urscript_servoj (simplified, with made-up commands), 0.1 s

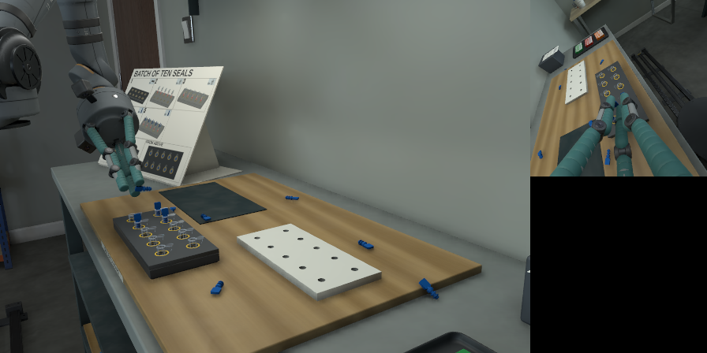R joints 15 -68 40 131 -54 76 -41, 379 -60 92, -1 -83 -55, -98 -11 19, 13. Torso joints 763. Base. Camera 223 -794 278, 47 85 -25, 87 -49 -4
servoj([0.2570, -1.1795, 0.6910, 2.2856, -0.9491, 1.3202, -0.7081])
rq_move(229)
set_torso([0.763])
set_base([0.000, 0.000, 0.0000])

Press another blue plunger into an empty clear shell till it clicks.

servoj([0.1099, -1.0736, 0.8556, 2.2601, -0.9856, 1.3983, -1.0582])
rq_move(238)
